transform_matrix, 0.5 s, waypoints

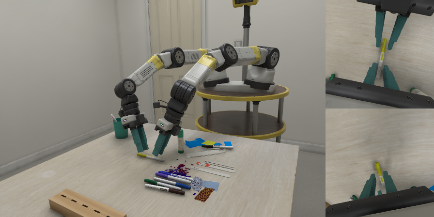R 832 -182 38, 12 37 -92, -99 2 -12, 24. L 833 -105 38, 16 -38 -91, -98 2 -18, 21. Camera 1534 377 424, -82 -52 -24, -53 85 -5
right matrix: 0.026 -0.992 0.124 0.832 -0.928 0.022 0.371 -0.182 -0.371 -0.125 -0.920 0.038; gripper: 0.024
left matrix: -0.091 -0.983 0.161 0.833 -0.927 0.025 -0.375 -0.105 0.365 -0.183 -0.913 0.038; gripper: 0.021

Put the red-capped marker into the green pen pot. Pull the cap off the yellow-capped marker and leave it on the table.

right matrix: 0.034 -0.991 0.128 0.834 -0.927 0.016 0.374 -0.181 -0.373 -0.132 -0.918 0.017
left matrix: -0.074 -0.985 0.158 0.835 -0.927 0.010 -0.375 -0.105 0.368 -0.174 -0.914 0.017
